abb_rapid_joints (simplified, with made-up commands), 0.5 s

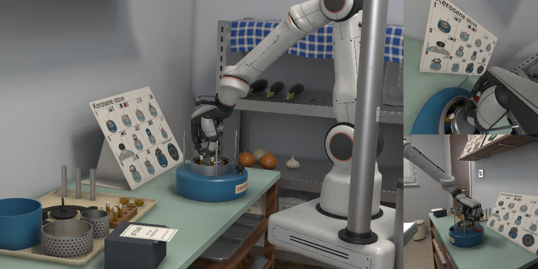R joints -2 2 128 -56 20 61, 598 -9 109, 5 -2 -100, 95 -31 6, 0, tips 24 53 154, 26 78 156, 9 64 89, -15 61 79, -31 59 72. Torso joints 457. Base. Camera -789 1433 607, 68 -70 -21, -72 -70 2
MoveAbsJ [-2.4,2.2,128.3,-56.1,19.8,60.9], v10, fine, tool0;
g_MoveTo 0.0;
Set_thumb [24.5,52.8,154.3];
Set_index [26.1,77.9,156.2];
Set_middle [9.5,64.0,89.0];
Set_ring [-14.7,61.4,79.5];
Set_little [-31.2,59.4,72.1];
Set_torso [457.3];
Set_base [0.0,0.0,0.0];

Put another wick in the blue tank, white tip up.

MoveAbsJ [-2.5,2.6,128.5,-57.3,19.5,62.5], v10, fine, tool0;
Set_thumb [25.5,56.8,152.3];
Set_index [27.1,74.9,155.2];
Set_middle [9.5,64.1,88.9];
Set_ring [-14.6,61.1,79.5];
Set_little [-30.4,59.0,72.6];
Set_base [0.1,-0.1,0.0];
